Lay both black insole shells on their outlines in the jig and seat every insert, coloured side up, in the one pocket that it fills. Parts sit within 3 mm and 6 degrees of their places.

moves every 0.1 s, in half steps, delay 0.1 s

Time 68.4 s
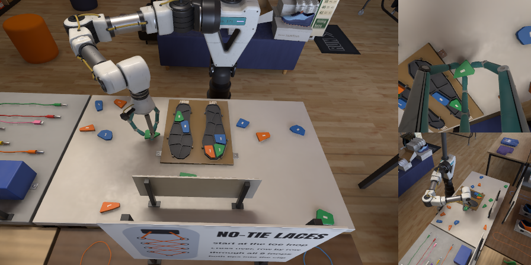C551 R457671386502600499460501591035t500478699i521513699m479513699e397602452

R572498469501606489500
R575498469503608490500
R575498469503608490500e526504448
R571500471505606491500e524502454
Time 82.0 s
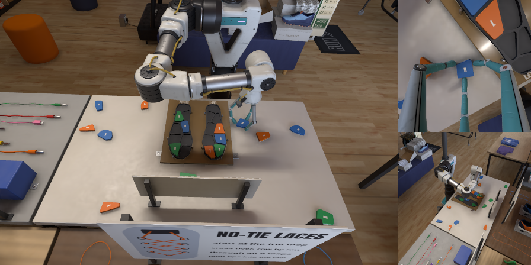C551 R553679409500600500468500595049t500469700i526515700m473515700e467613392

Rt500505500i495497500m505497500
Rt500501499i498499499m502498499
Rt500504499i494497498m506496498
hold
R502496501m506497498
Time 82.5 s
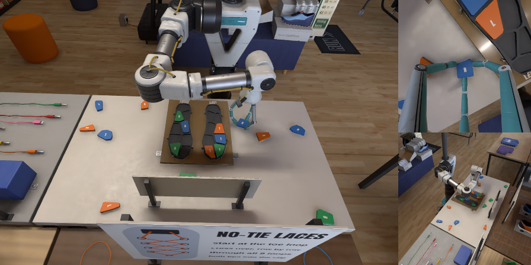C551 R553679409500600500468500595045t500470699i524514699m475514700e467613392

R502482501i495497499
R499466502
R491454500500498500500
R476452494500494500500
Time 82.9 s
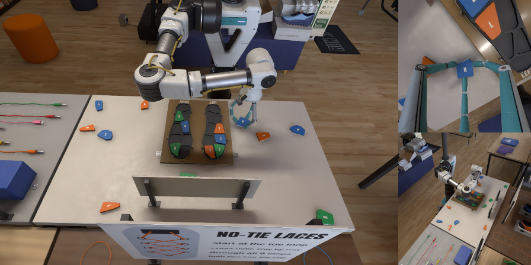C551 R553676409500600500468500595045t500471700i524514700m476514699e467611392

R447466484500488500500
R421482475500482500500
R394494466500478500500
R378498462498476499500
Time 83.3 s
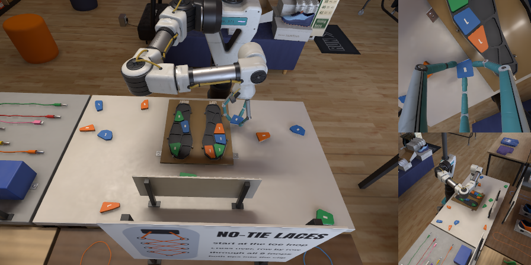C551 R543671406501600500460501592045t500471700i524514700m476514699e458608394

R370498460495476497500e353492575
R367498461491476495500e352490591
R367498461489476495500e358492605
R367498461489476495500i495496499m504497499e365496618
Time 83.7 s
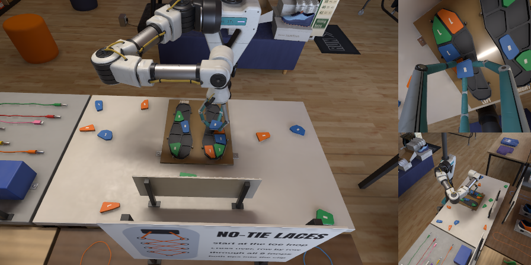C551 R519671398503600496447505585045t500471700i524514700m476514699e432607407

R368498459489478495500e380496625
R372500461490478497500e393494625
R381500464492478498500
R395502468493478501500
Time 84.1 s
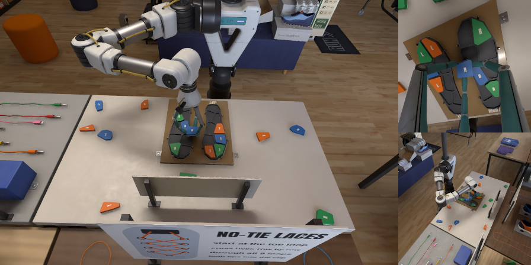C551 R496671390508599491436512576045t500470700i524514700m476514699e410606428

R422502476496482500500
R449502485497488501500
R477500493497494501500
hold
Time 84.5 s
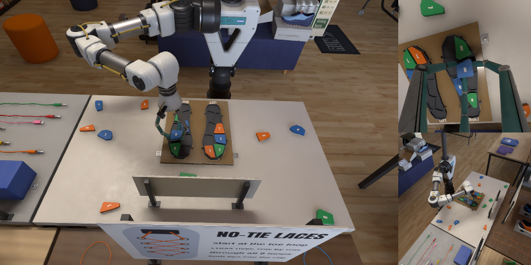C551 R482672386509599490429514569045t500470700i524514700m476514699e402605441

R500498500
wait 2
R501502503
R499506502
R499510502
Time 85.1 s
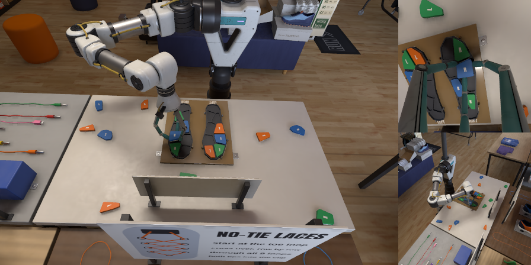C551 R481672385509599489428514568045t500470700i524514700m476514699e401605442

R499512502
R500510504
R500506504
R499502506
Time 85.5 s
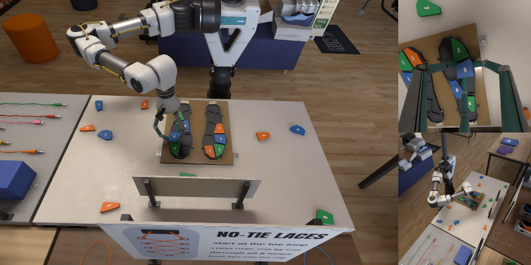C551 R481674385509599489428514568045t500470700i524514700m476514699e401606443

Ri496497499m503497500
Rt500501500i499499500m501499500
Rt500499500i501500500m500501500
Rt500499500i501501500m499501500
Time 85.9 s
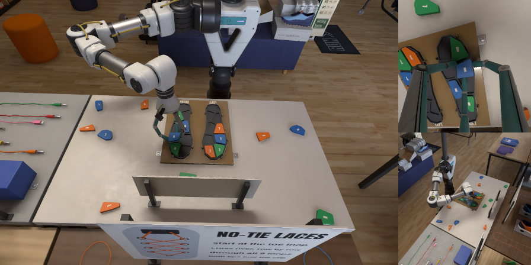C551 R480675386509599489428514568045t500470700i525514700m475514700e401606444

R501498503t500498500i502501500m498501500
Rt500498500i502501500m498501500
Rt500498500i502501500m498501500
Ri502501500
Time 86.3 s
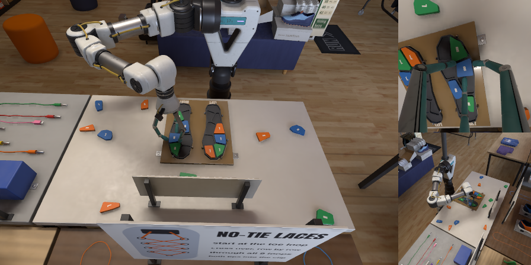C551 R480675386509599489428514568050t500468700i527515700m473515700e401606444

R504496502502500501500i501501500
R504490500505500503500
R503482499510500507500t500503500i497499500m502499500
R493476505511498510500t500505499i494497499m505497499
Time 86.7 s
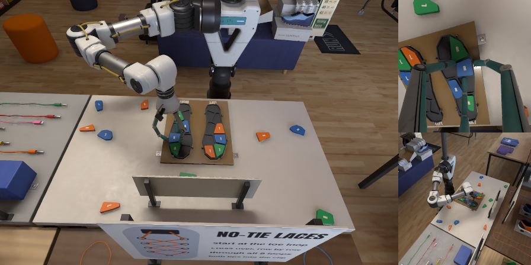C551 R480674386508599491428512569053t500467700i528516700m472516700e401606443

R479476514512494511500t500502500i498499500m502499500
R453482530511490510500t500501500
R428490544509486509500
R403496558505482507500
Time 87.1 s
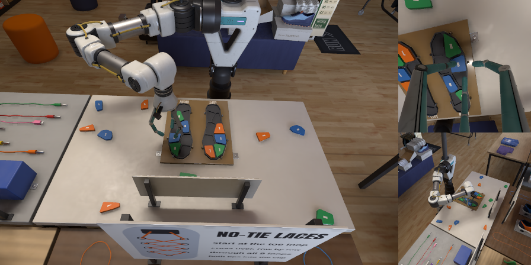C551 R474671389502600498425503566046t500470700i525515700m475514700e402605441

R387498568503480504500
R379498573502480501500
R377498574500482500500
R377498574500482500500
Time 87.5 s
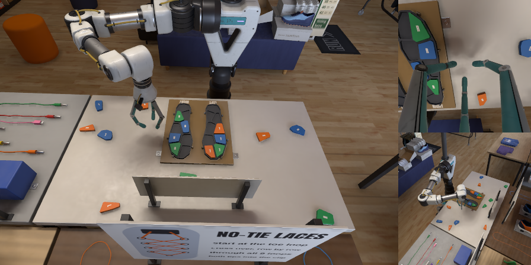C551 R454671401501600500418501557046t500470700i525515700m475515700e394602462

R378496572500480500500e488480656
R378496572501480503500e500480648
R378498572502480501500e510482638
R377498574502482501500e518480631
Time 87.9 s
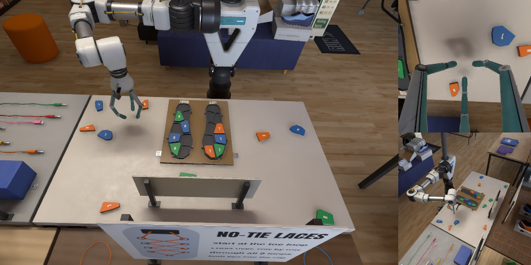C551 R431671414501600499411501546046t500470700i525515700m475515700e391598490

R377498574500482500500e525482623
R378498572499480502500e528488611
R379500570499480502500
R387508568501480503500
